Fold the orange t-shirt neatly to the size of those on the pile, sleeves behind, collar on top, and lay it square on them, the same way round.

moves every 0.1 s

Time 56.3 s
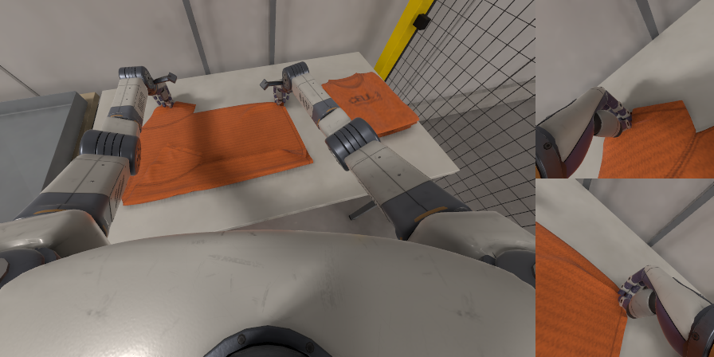C563 R511642415499600503476497597000t518547621i524558626m504554624r488551622l472554609e548588314 L390642413499600503525503403000t513459625i522449626m502450625r487453622l473451609e410588308 E500563

Rr500499500l500499500
Rt502524487m500492496
hold
Rr500499500l500499500
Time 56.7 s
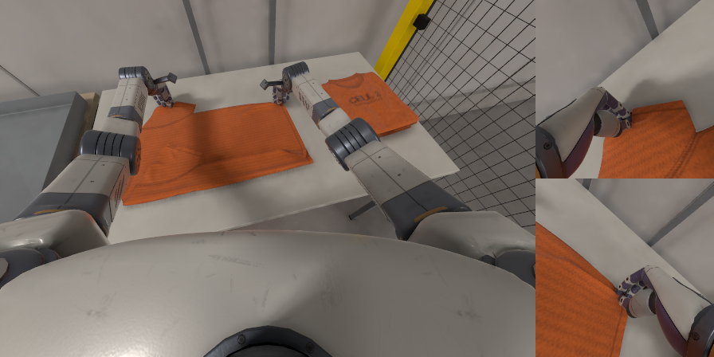C563 R511643415499600503476497597000t518547621i528556625m504553624r488550622l472552609e548588314 L390642413499600503524503403000t513459625i522449626m502450625r487453622l473451609e410588308 E500563

hold
hold
hold
hold
hold
L499507500
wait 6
R500503501 L499501500500500500500
R500500500500500500500 L499495499
R500498500e508502500 L500490499
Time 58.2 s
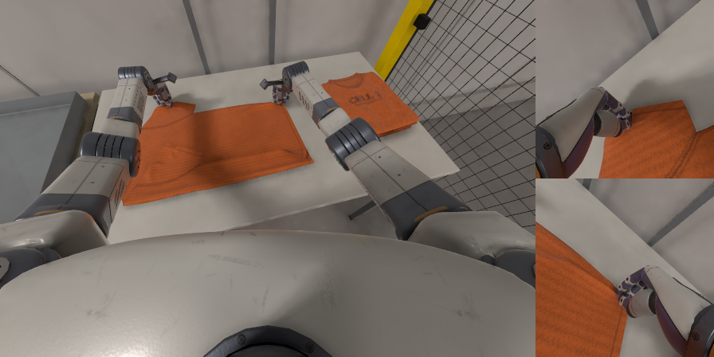C563 R511642415499600503476497597000t517547621i528555625m504553624r488550622l472552609e549588314 L390642413499600503524503403000t514458625i522449626m502450625r487453622l473451609e410589307 E500563

R501496499501500500500e509501500 L501486499501500501500
R501494499e508500500 L501483498
R501494498501500500500 L500483496501500500500
R500494498501500500500 L501484495501500500500
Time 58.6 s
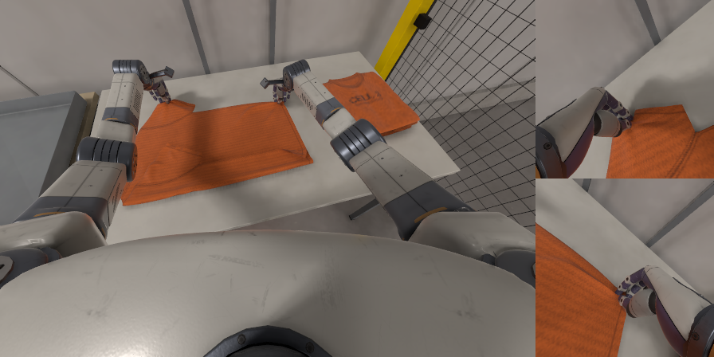C563 R511640414499600504476496597000t517548621i528555625m504553624r488550622l472552609e552589314 L390635412498600504525505403000t514458625i522449626m502450625r487453622l473451609e407590305 E500563

R500494498501500501500 L501483494502500500500
R501493498501500501500 L502481492
R501493497502500501500 L502481490501500500500
R501493496 L504480489501501500500
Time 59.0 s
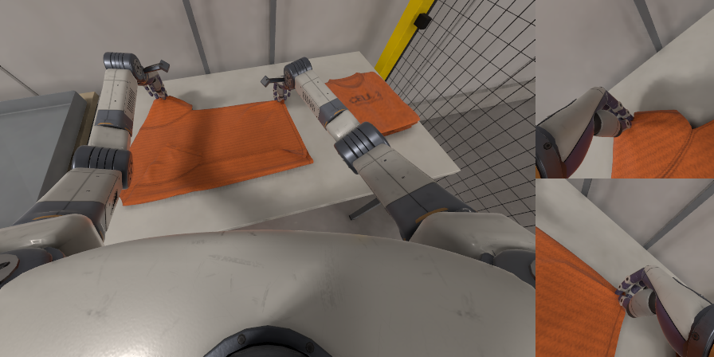C563 R512637413498600506476493597000t517548621i528555625m504553624r488550622l472552609e555591313 L391628409498600507525507403000t514458625i522449626m502450625r487453622l473451609e404593301 E500563

R501494495501500500500 L503481487501500500500
R501492495501500500500 L503480486502500500500
R501493494502500500500 L504481484
R502493493502500500500 L505481481501500501500
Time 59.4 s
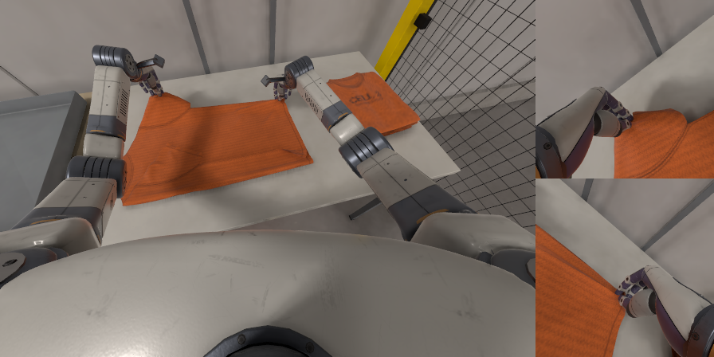C563 R512634411498600508476491597000t517548621i528555625m504553624r488550622l472552609e558593311 L392620403498600509524509403000t514458625i522449626m502450625r487453622l473451609e400596296 E500563

R502494493502500501500 L506482479501500501500
R502493493 L506484477502501500500
R502495492501500500500 L505485478
R501496494501500500500 L503491485501500500500
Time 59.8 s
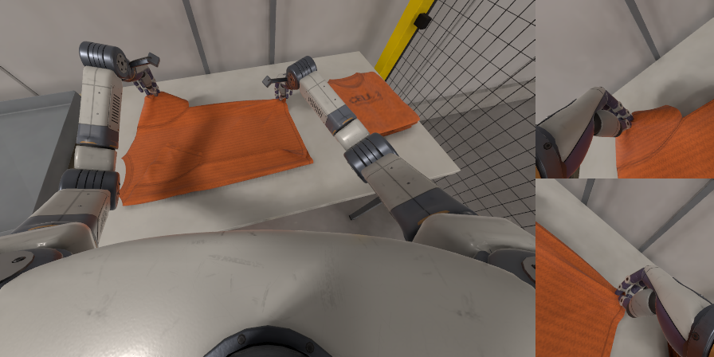C563 R513632408497599511476489596000t517548621i528555625m504553624r488550622l472552609e562596309 L395613394497599512524512404000t514458625i522449626m502450625r487453622l473451609e395600289 E500563

hold
hold
L500500501
hold
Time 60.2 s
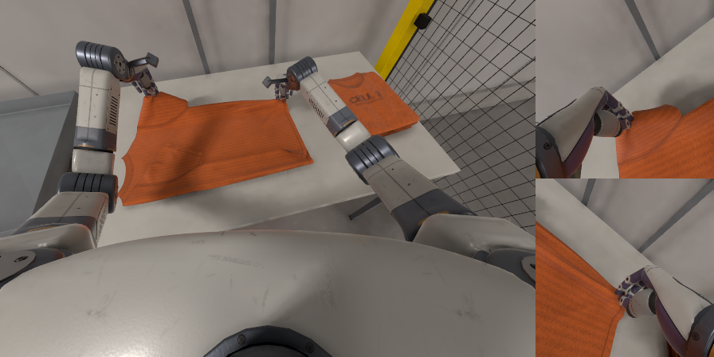C564 R513631408497599511476488596000t517548621i528555625m504553624r488550622l472552609e563596308 L395612393497599512524512404000t514458625i522449626m502450625r487453622l473451609e395600288 E500563

R500500500
hold
hold
hold
hold
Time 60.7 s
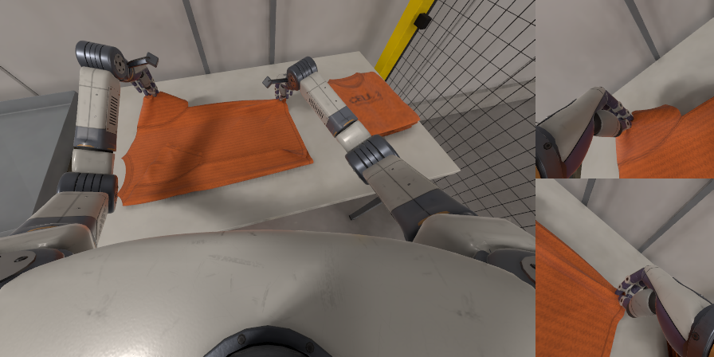C563 R513631408497599511476488596000t517548621i528555625m504553624r488550622l472552609e563596309 L395612393497599512524512404000t514458625i522449626m502450625r487453622l473451609e395600288 E500563

hold
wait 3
R501496497501500500500 L503492489
R502491493502500501500 L506484477501500500500
R504491489503500501500 L508483469502500500500
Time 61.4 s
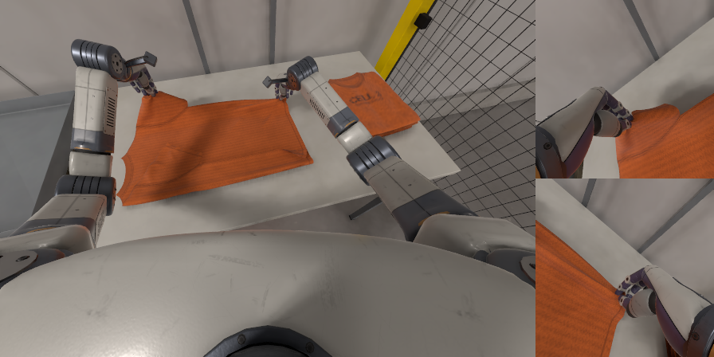C564 R513630406497599512476487596000t517548621i528555625m504553624r488550622l472552609e565597307 L396609389497599512524513404000t514458625i522449626m502450625r487453622l473451609e393601286 E500563

R504494488 L508488468502500500500
R503496489502500501500 L508493468
R502498489502500501500 L508495468501500501500
R502498489 L508498467502500501500
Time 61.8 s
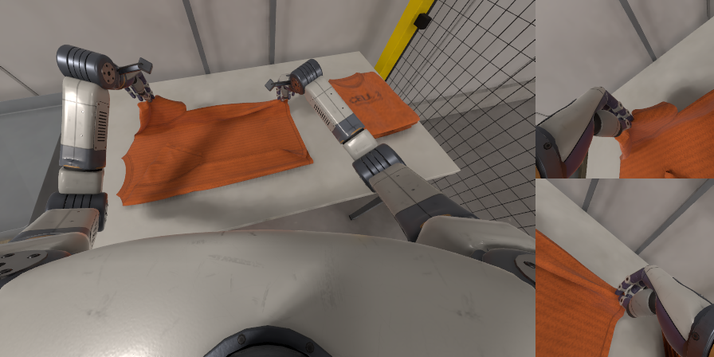C564 R514628402495599516476483596000t517548621i528555625m504553624r488550622l472552609e569601304 L399605376496599515524516404000t514458625i522449626m502450625r487453622l473451609e389604277 E500563

R504498488502500500500 L508499467
R503499488 L508501467501500500500
R503501488502500501500 L508503468501500500500
R503501489 L508507469501500500500
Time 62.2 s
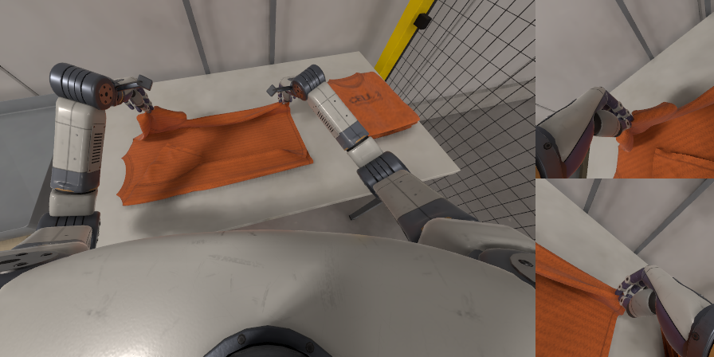C563 R516628397495598518476481595000t517548621i528555625m504553624r488550622l472552609e573604301 L402605363495598518524519405000t514458625i522449626m502450625r487453622l473451609e386608266 E500563

R503501489502500500500 L508509470502500500500
R503502489502500500500 L507510471
R503504489 L507511472501501500500
R502504490501500501500 L506513474501501501500e498505469
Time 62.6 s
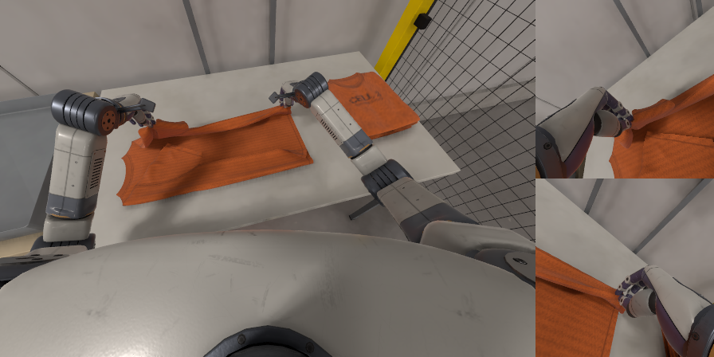C563 R517628393495598521476478595000t517548621i528555625m504553624r488550622l472552609e576607297 L405609351495598521524521405000t514458625i522449626m502450625r487453622l473451609e385612254 E500563

R502504491502500500500 L506515475502500501500e500505468
R502505491502500500500 L506516477
R502505491 L506516479501500500500
R502505492501500501500 L505517481501500500500
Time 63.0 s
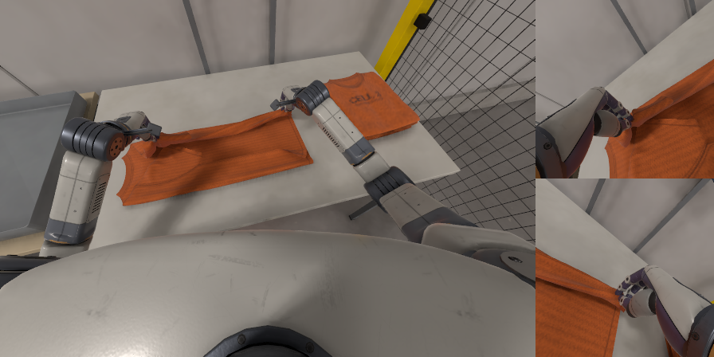C563 R518630389494597523476476594000t517548621i528555625m504553624r488550622l472552609e578610294 L408615341494597523523524406000t514458625i522449626m502450625r487453622l473451609e385614241 E500563

R502506493502500501500 L504518483502500500500
R502506493 L504518484
R502506493501500500500 L503517486501500501500
R501505495501500500500 L503518488501500501500
